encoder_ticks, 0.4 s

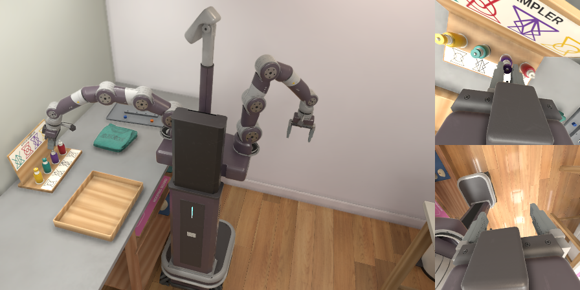R joints 65 0 1 131 0 48 -65, 168 -426 280, 0 0 -100, 0 -100 0, 94. L joints 107 58 12 50 0 45 0, -115 774 129, -8 26 -96, 96 29 0, 19. Torso joints 697. Base. Camera -1284 -294 1316, 76 14 -63, 24 -97 7
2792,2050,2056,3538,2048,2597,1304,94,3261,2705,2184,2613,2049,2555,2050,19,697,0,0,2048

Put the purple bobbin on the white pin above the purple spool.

2792,2050,2056,3538,2048,2597,1304,94,3261,2720,2189,2607,2050,2541,2049,13,697,0,0,2048
